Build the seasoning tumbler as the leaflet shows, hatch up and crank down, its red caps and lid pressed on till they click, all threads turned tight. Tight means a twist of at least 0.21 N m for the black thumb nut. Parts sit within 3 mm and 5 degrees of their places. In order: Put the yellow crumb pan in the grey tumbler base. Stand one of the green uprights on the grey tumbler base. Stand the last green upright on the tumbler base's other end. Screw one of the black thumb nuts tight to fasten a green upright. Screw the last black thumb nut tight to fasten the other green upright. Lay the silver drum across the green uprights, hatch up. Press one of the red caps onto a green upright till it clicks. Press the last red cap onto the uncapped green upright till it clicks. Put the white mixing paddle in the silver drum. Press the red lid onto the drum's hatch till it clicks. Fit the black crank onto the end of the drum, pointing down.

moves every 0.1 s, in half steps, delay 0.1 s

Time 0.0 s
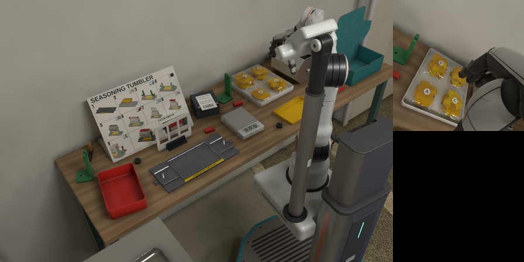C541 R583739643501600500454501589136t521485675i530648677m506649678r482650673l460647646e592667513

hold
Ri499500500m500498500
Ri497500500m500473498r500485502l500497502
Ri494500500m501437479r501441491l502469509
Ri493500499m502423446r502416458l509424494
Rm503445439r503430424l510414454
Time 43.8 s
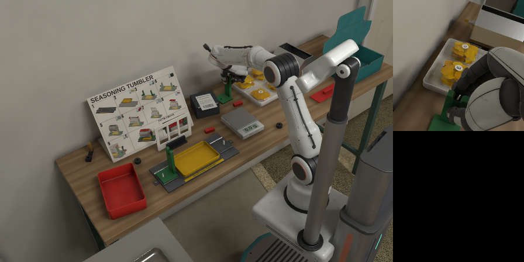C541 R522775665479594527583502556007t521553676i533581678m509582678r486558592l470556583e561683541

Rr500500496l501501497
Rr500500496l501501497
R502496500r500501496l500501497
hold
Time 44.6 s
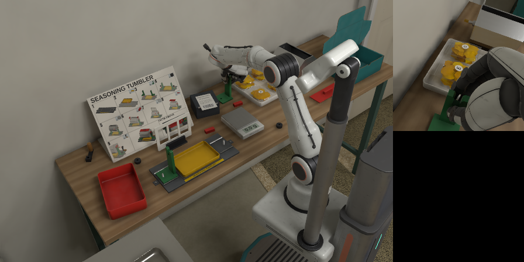C541 R523775666479594527583502556006t521554676i534580677m509581678r486559583l470559575e561683541

R502472498
R500454502500494500500r499502499l500500499
R499440508500484500500
R496428519500474500500
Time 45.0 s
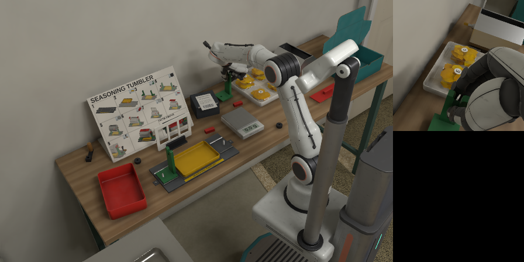C541 R522770666479594527582502557006t521554676i534580677m509581678r486559580l469560573e562682540

R491420527500464500500
R484416532500458500500
R475416527500452502500
R468426504500448502500
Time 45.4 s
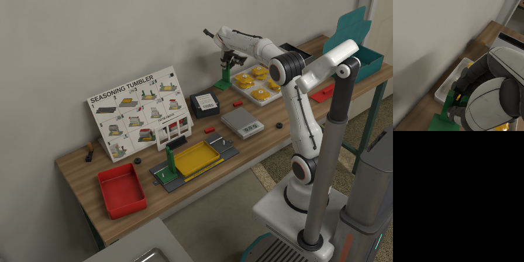C541 R519752672473594518562502579006t521554676i534580677m509581678r486561580l469560572e566680539

R466440470502444502500
R469454443502444504500
R473470433501446504500
R480484434500450502500
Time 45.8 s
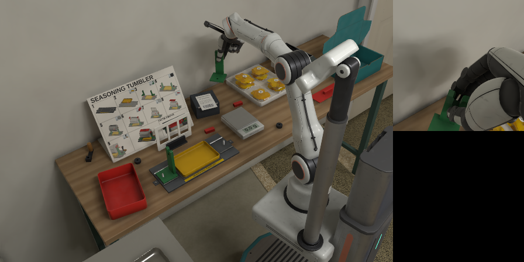C541 R512742666468594507529503596006t521554676i534580677m509581678r486561580l469560572e570676534

R484492436500452502500
R486494437498452502500
R486494439498454502500
R488496439498452502500
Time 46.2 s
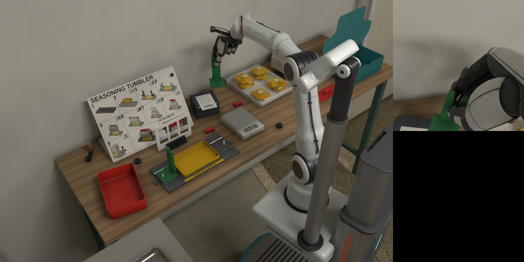C541 R508740652468595495492502600006t521554676i534580677m509581678r486561580l469560572e575672526

R490498437496450502500
R488500435496450502500
R487502431496446501500
R488502425496442501500
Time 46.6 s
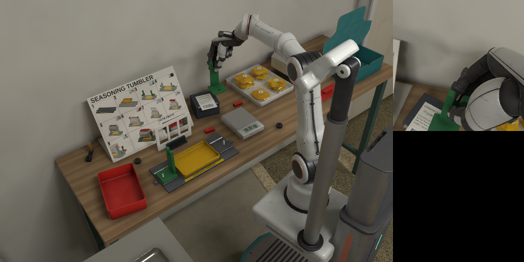C541 R505740636473594482452503588006t521554676i534580677m509581678r486561580l469560572e577671524

R488502421496438501500
R487504415496436501500
R487506413496434501500
R488508409496432501500
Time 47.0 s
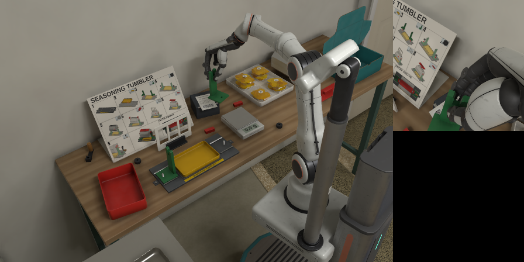C541 R503741621483595473421504562006t521554676i534580677m509581678r486561580l469560572e577672525

R488510407496432501500
R490512405494434501500t502528489i497486495m499484493r500501499
R491514400494434499500
R495520396496434499500
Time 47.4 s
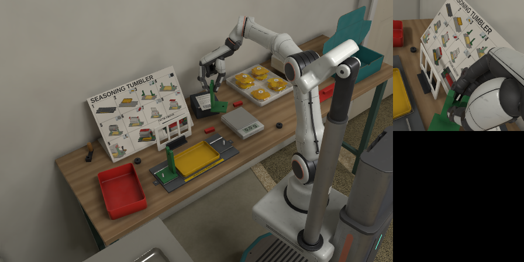C541 R501743602498595468401503516006t521554676i534580677m509581678r486561580l469560572e575672526

R496528390496434499500
R499536393496440497500
R500544407494450497500
R503548427494460499500
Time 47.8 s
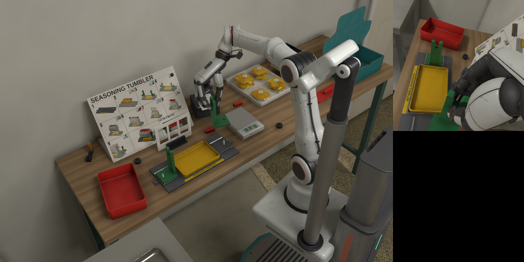C541 R501749580514595472405505468006t521553676i534580678m509581678r486561579l469560572e572672524

R502550451496472499500
R502546471498482498500
R502536488496490499500
R503522494
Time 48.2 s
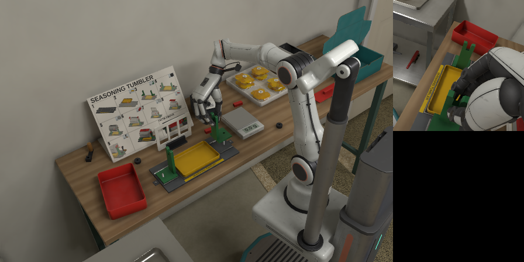C541 R502761569522594475416505446006t521553676i534580678m509581678r486561579l469560572e568673524

hold
R502498498500500500500
hold
hold
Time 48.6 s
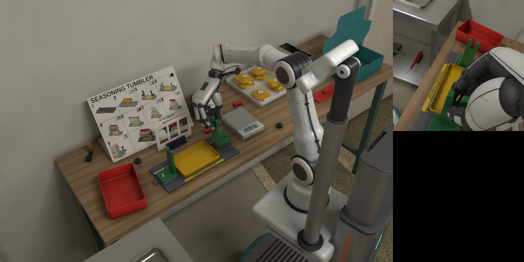C541 R502763568522594474416504445006t521553676i534580678m509581678r486561579l469560572e568673525

R502504500500500502500
R502508500501500504500
R502506500
hold
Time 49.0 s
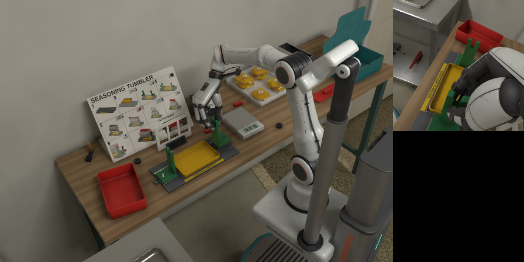C541 R502764568521594474416503445006t521553676i534580678m509581678r486561579l469560572e568673525

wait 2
R502498500
R502502500
R502506498
R502508498
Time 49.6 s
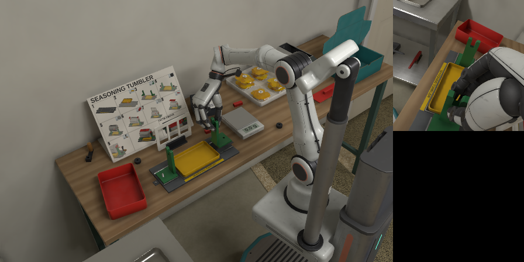C541 R502766568521594474416503445006t521553676i534580678m509581678r486561579l469560572e568674526

R502508498m498484492
R502508500
R502508500
R502508500
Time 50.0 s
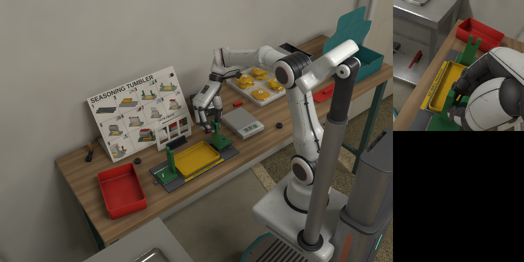C541 R502768568521594474416503445006t521553676i534580678m508581678r486561579l469560572e567674526

R502506498
R502506498
R502508500
R502508500
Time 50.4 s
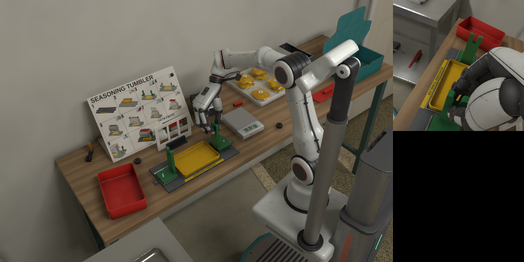C541 R502770568521594474416503445006t521553676i534580678m508581678r486561579l469560572e567674526

R502508500
R502508500
R502504500
R502500498
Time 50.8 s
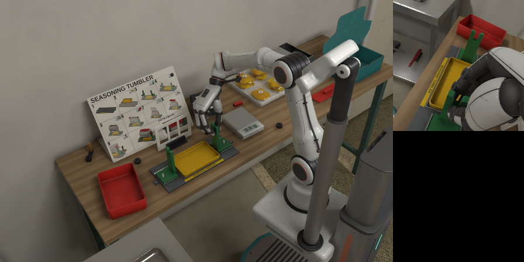C541 R502773568521594474416503445006t521553676i534580678m508581678r486561579l469560572e567674527

hold
hold
Rt501521493i498490496m500488494
Rt500507498i499496499m500496498
Rt500499500i500501500m500501500
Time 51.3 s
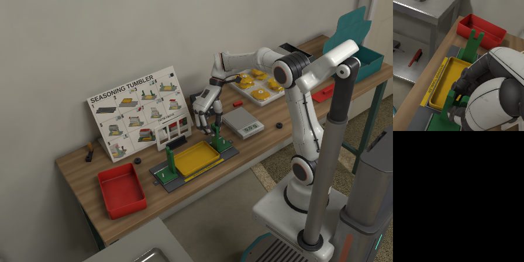C541 R502773568521594474416503445006t521553676i534580678m509581678r486561579l469560572e567674527

R502500500t500499500i500502500
Rt500499500i500502500m500502500
Rt500499500i500502500m500502500
Rt500498500i500503500m500503500
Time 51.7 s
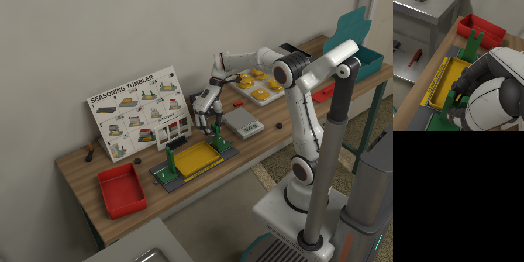C541 R502773568521594474416503445011t521550677i534582678m508583678r486561579l469560572e567675527

Rt500498499i500501500m500502500
hold
Rt500499500i500501500r500498506l501498505
R502494498i500501500r500498505l500498504
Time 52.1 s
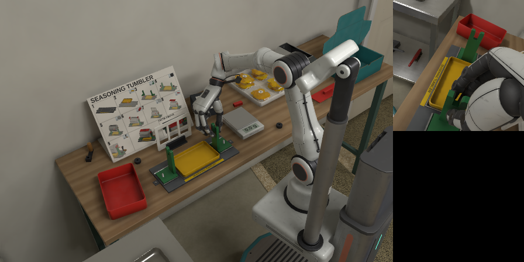C541 R502773568521594474416503445015t521548676i534584678m509585678r486561579l469559572e567675527

R500482500r500497509l501497508
R499466504r500500506l500499505
R497454506r500500505l500500504
R497450506r500500503l501500502
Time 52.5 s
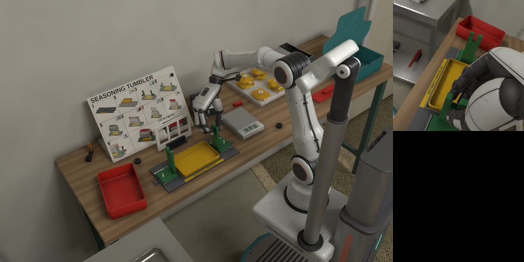C541 R501768569520594474416503445016t521548677i534585678m509585678r486559589l469556580e567674526

R497450504r500500503l501500502
R499452504r500499502l501500502
R500458502r500499502l500500502
R502468498
